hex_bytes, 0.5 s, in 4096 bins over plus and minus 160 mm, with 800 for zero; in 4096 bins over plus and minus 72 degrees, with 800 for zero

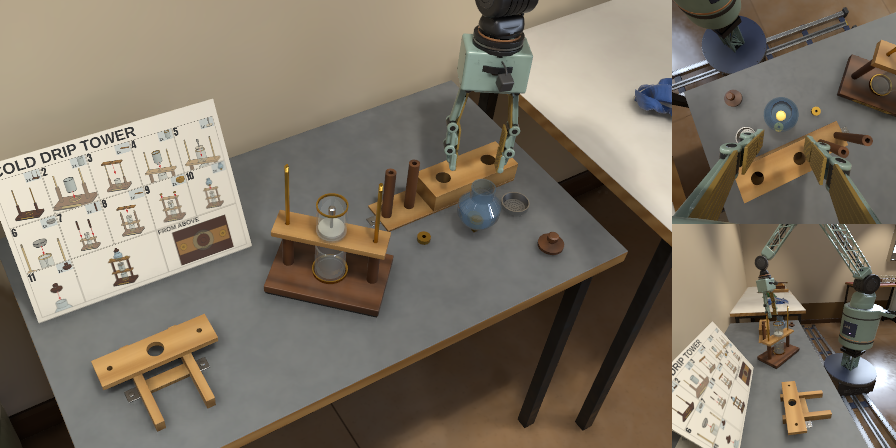R 308 1125 1210, -2 98 -18, -100 -2 3, 78. Base. Camera 1275, 2 74 67, 100 -3 0

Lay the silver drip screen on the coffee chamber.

6F23C4AB68037097DA8DE800800800
